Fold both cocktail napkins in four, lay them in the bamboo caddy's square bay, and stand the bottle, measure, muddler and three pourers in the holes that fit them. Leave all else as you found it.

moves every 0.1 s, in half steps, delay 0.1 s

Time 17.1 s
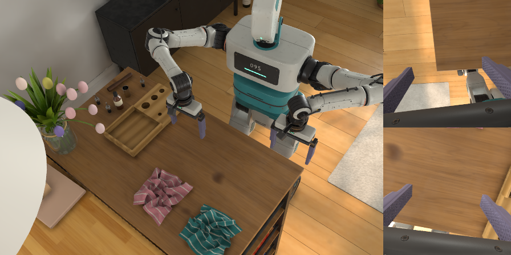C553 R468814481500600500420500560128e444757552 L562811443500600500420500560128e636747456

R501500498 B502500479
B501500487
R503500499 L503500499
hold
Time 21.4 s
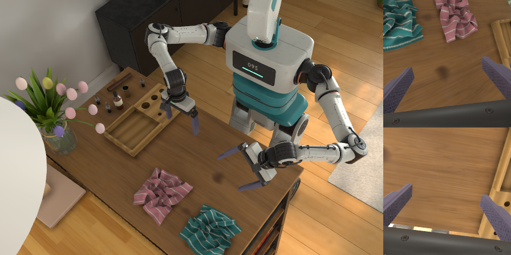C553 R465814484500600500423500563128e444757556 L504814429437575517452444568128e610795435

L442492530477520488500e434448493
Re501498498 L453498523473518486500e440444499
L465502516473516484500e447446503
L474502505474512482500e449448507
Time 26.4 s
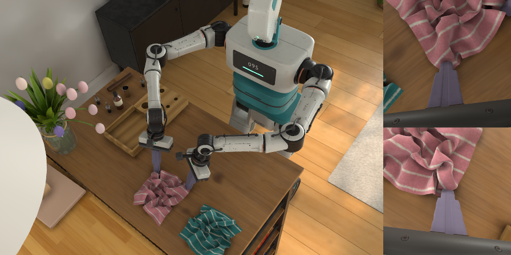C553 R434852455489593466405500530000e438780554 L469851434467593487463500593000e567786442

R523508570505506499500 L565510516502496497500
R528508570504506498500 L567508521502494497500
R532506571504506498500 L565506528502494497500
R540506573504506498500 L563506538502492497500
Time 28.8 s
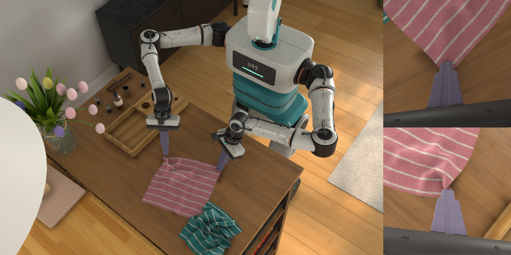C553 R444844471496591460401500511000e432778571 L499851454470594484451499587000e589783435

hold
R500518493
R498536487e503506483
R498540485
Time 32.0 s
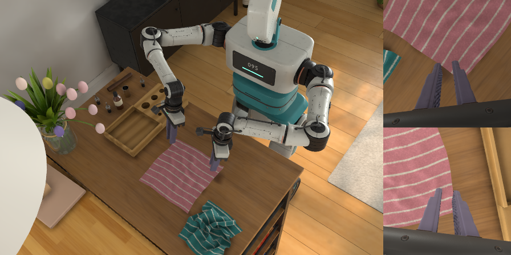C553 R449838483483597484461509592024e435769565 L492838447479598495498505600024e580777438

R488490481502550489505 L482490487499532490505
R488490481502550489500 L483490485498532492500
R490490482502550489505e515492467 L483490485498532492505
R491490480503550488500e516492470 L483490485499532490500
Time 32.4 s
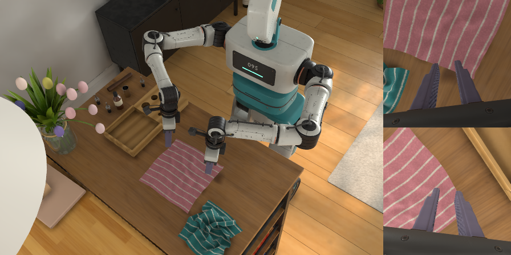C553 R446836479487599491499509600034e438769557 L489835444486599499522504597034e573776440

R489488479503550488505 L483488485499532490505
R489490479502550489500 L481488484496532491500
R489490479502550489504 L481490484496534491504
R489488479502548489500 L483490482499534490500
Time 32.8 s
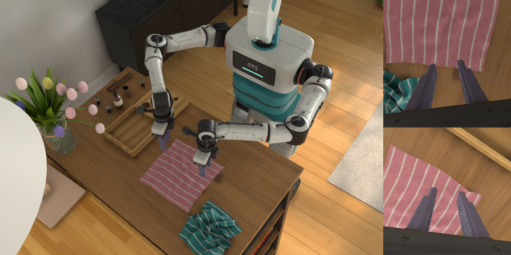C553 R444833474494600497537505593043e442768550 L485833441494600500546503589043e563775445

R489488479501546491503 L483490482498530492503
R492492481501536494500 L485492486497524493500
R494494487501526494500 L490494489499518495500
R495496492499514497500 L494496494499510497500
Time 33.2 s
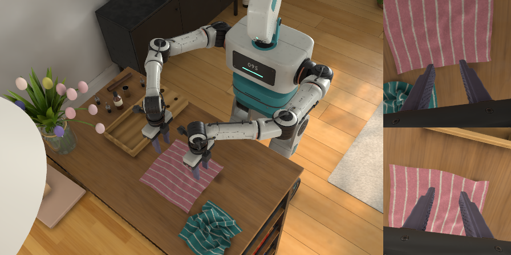C553 R442831470500600500562500578046e445769545 L482831438500600501562499578046e555774451

R499498497500504500500 L497498498498504499500
L500500500
R500500500
R498504499 L501504498
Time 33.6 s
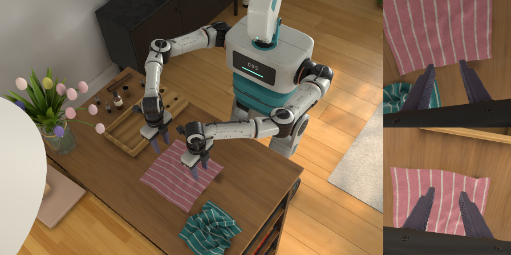C553 R442831470500600500563500577046e446769545 L481831438500600500564500577046e554774451

R495520497 L499520497e501502498
R494538494500498500500 L496538495500498500500
R491558492 L492558493500496500500
R487570490500496500500 L492570493
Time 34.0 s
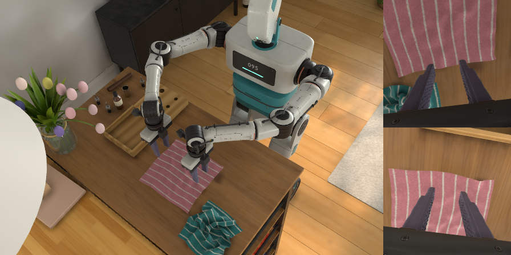C553 R441838469500600500563500578046e445773544 L481839437500600500562500578046e554777451

R489568491 L496566495500498500500
R494554494 L498554496
R499542497 L498544499
R500534500499500502491 L500534500499500502491
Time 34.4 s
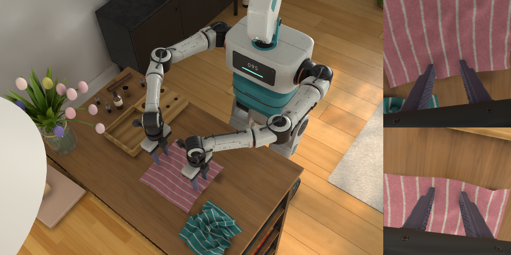C553 R439851467500600500562500579046e445779542 L480851436500600500562499579046e553784451

R499520502 L497518501
R497508501500500500482 L499510502500500500490
R496508500 L497510501
R495508501500500500490 L497510501500500500490
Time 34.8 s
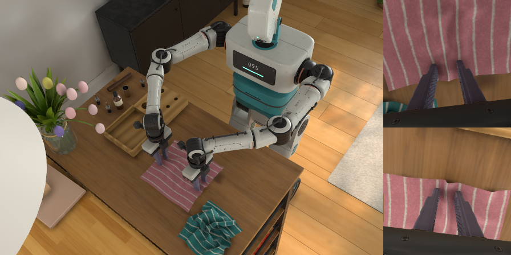C553 R440853468500600500562500579028e445780542 L480852436500600500562500579036e553785451

L496510502502500501490
R496508502500500500491 L496510502502500501490
R495508501 L496508502501500498490
R495508501500500500495 L496508502501500498491
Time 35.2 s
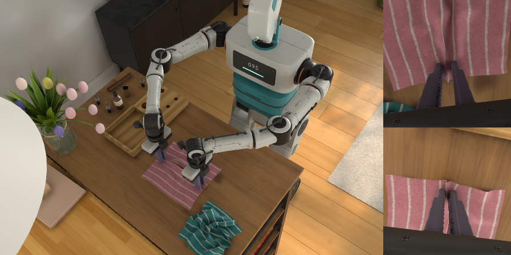C553 R439852468500600500562501579009e445780543 L480852436500600500562500579016e553785451

R493508503500500500495 L495508501502500501492
L496508502502500501495
R496506502 L497506501
R496504502
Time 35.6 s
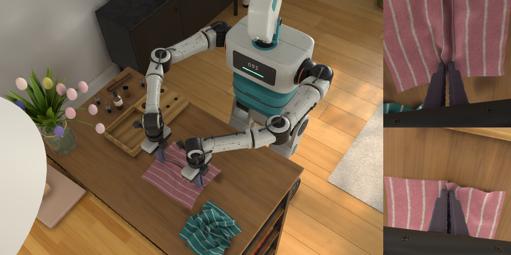C553 R439852468500600499561501579002e444780543 L479852437500600500562500579006e552785451

R496502502 L497502501
hold
R497500501
hold
hold
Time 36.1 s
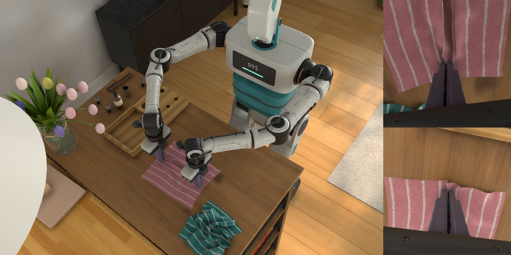C553 R438852468500600500562501579002e444780543 L479852437500600500562500579002e552785451

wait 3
R498478499 L500478500499500502500
R497450498496500502500 L498450499495500504500e509468493
R498422496490500508500 L499422495490498508500e518450490
R498406496486500512500 L498404496487500511500e525446489
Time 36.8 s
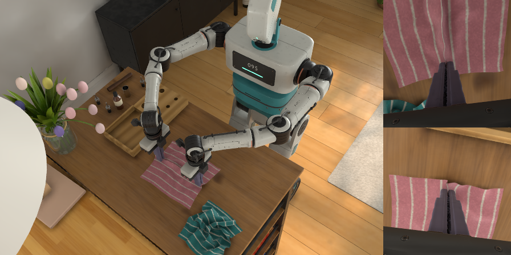C553 R438845468498600498562503579002e444774546 L478845436498600498562503579002e555779450

R496400495481500516500 L496398495479500515500e536444487
R496406495474500520500 L497406493474500520500e543446484
R506438506473500521500 L505438503473500521500e550460479
R515474518476500521500 L515474518477500519500
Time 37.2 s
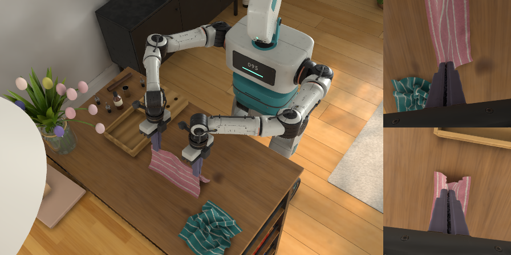C553 R437825467485597481560525576002e440764556 L478825435485597481560524577002e564768446

R524520531482500515500 L525518532482500515500
R532550540484500511500e478508557 L532550540486500512500
R536564545485500510500e481514551 L535566547487500511500
R538562546487500511500 L537564548487500511500
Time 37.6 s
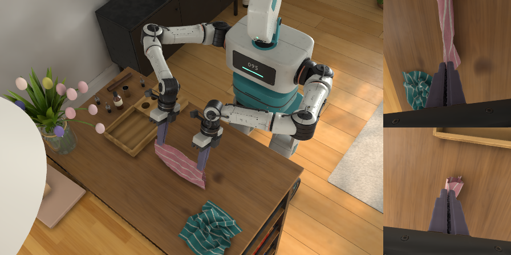C553 R443830474474591467556542571002e435765569 L484830443474591467556542572002e573769442

R538560549487500511500 L538560549487500511500
R538556549487500511500 L538556549487500511500
R538552549487500511500 L538550549487500511500
R537546548488500509500 L537542548488500509500e486512503
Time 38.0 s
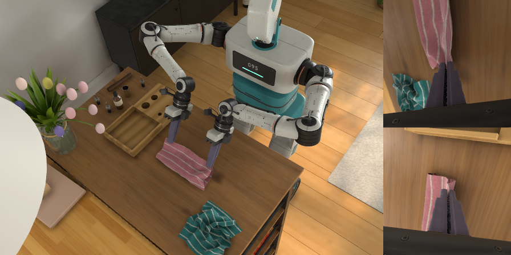C553 R451843485466584457552554566002e432771575 L492843453466584458551554567002e575774440

R534538541490500508500 L534536541489500507500
R526528534493500508500 L529530534491500507500
R516516519 L516518519
hold
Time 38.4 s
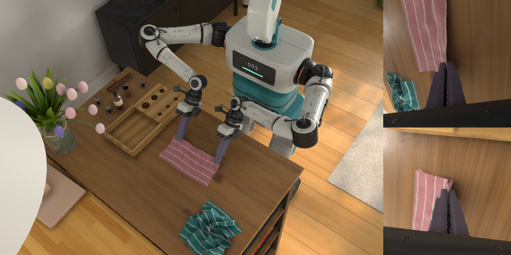C553 R458850493461578451548562562002e431775576 L498850462461578452548562562002e572777440

R500500500500500500500
R500500500 L500500500
hold
R500500500500500500511 L500500500497500501511
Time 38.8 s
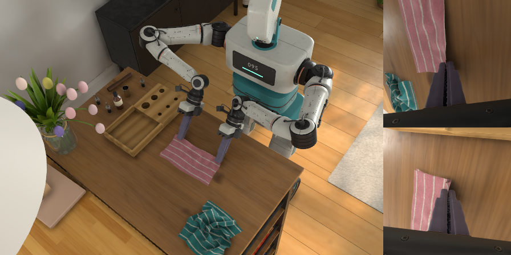C553 R458850494461578451548562562002e431776575 L498850462462579452548562562002e572777441

R500498500 L500498500
R500496500500500500520 L500496500500500500520
R501490503 L502490501
R504484505 L504484505
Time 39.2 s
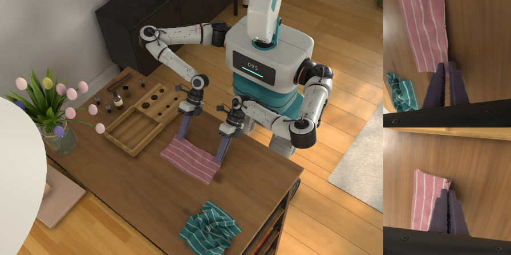C553 R458849494461578451548562562020e432775576 L498849462461578451548562562022e572776441

R511468513 L512466514
R518452520502496501504e505464515 L521450520502496501500
R521450508506484501500e506462518 L525452508506490501500
R520462491513474501506 L526462492513482501495
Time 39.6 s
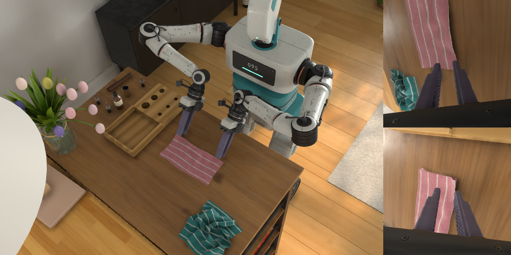C553 R461841497462578451546562564026e432769579 L502841465462579451546562563022e574771441

R515474474518464501500 L523476477518474501500
R513482466522458502505 L522482467521470501493
R510486464524454503500 L524486463522468502500
R510486464524450503506 L524486463524468503497
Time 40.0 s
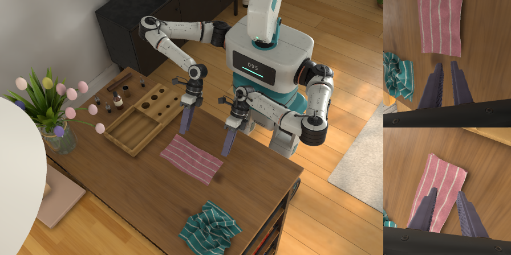C553 R464836491474585454525552582037e434765578 L507836460470585456532552579015e583771438

R512486465524450503500 L524486463524468503500
R511486467524450503505 L523486465521468503500e541498494
R511486467524450503500 L522486467521468503500
R510486468524450503506 L522486467522468502496
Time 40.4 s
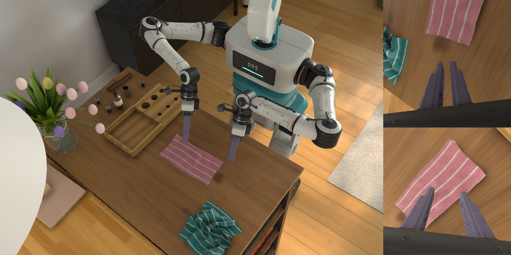C553 R467833484488592463491536593048e436763571 L513833452477591465509538592012e593772436

R510486468524450503500 L522486467524468503500
R508484467524450503505 L522484467524468503500
R508484467524450503500e529494433 L523484465522466502500
R508484467524450503506e534492432 L522484464522466502494
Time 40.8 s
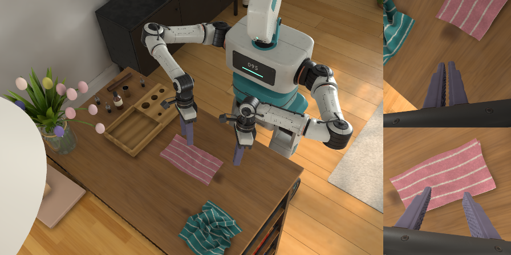C553 R469829477498598479456518588059e440762558 L517829445482596477485520597006e601773436

R505484468523450504500 L521486466521468503500
R505484468521454503503 L521486468521470503500
R505488473517464503500 L518486474518476501500
R502490480512472503500 L512490479513482501500
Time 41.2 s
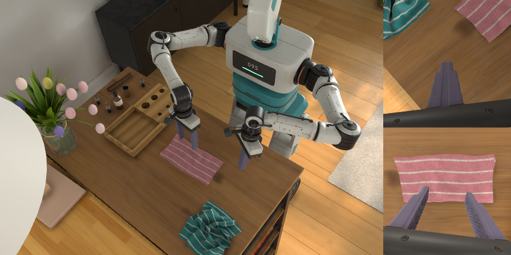C553 R470826470501600496427503569068e449762543 L522826438484598490463504593000e606774436

R501494491506484501500 L506494490506490501500
L502498497
hold
hold
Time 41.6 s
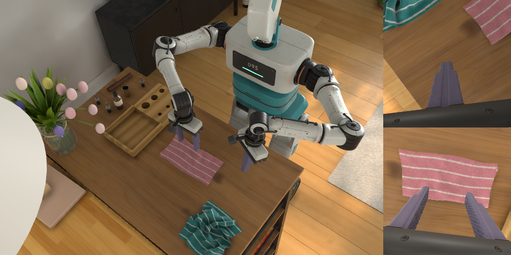C553 R470825468500600500421500561068e451762541 L523825436484598493457500590000e607774436

R498518499
R498538499500502500500
R498558499
R497568498500502500500
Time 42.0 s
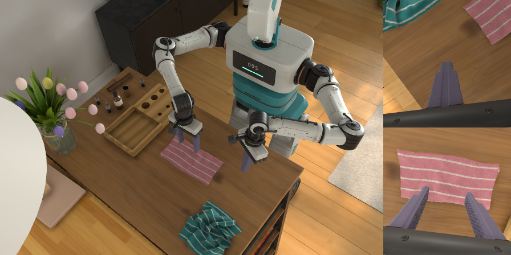C553 R470831468500600500421500562068e450765540 L523825436484598493457500590000e607774436

R498574499
R498574499
R500564500
R500548500
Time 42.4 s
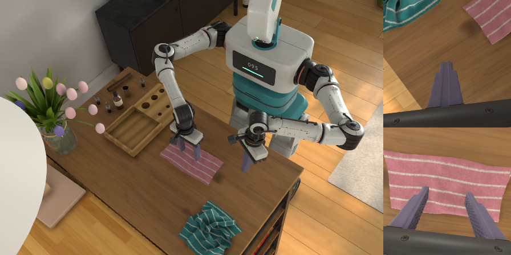C553 R470846468500600500422500562068e449773539 L523825436484598493457500590000e607774436

R500538500499502502500
R500532500e500506500
R500518500
R500516500503500499490
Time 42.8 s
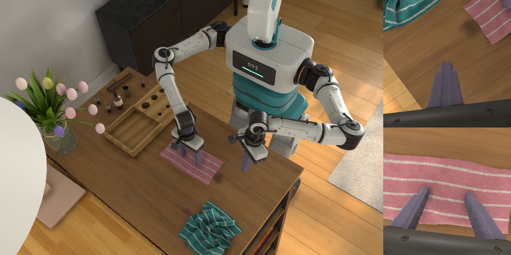C553 R470852468499600499422500563068e449774539 L524825436484598492457500590000e607774436

hold
hold
hold
R499516502500500500490
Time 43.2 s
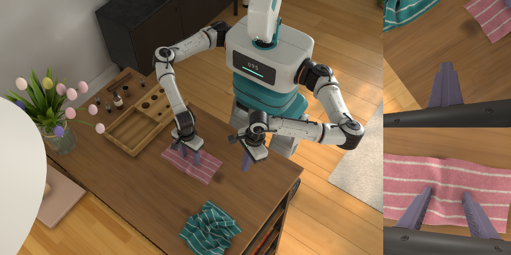C553 R470852467500600500422500563058e449774539 L524825436484598492457500590000e607774436

hold
R500516504502500501490
R499516502
R499516502501498498490
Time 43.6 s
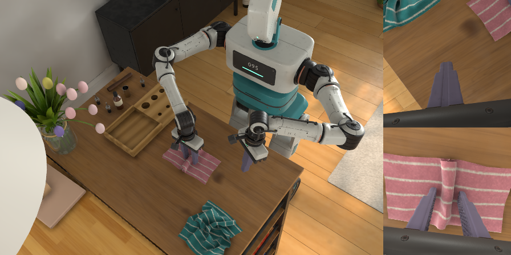C553 R470852467499600499423500563039e449774539 L524825436484598492457500590000e607774436

R498516503501498498490
R500516504502500501490
R499516502502500501490
R499516502503500499490
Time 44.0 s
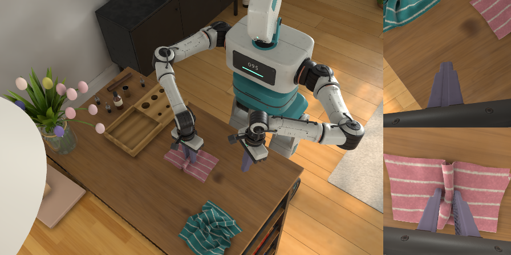C553 R470852467499600499422500563020e449774539 L524825436484598492457500590000e607774436

R501514503501500498490
R500514504502500501494
R498512503502500501494
hold
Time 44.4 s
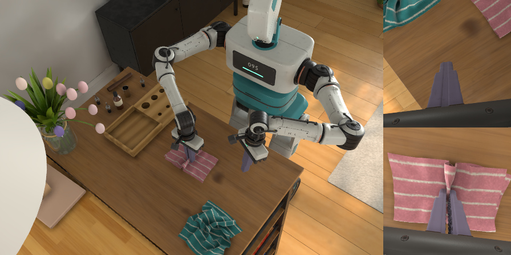C553 R470852467500600499422500563003e449774539 L524825436484598492457500590000e607774436

R498510503
R497508505
R498504503
R496502502
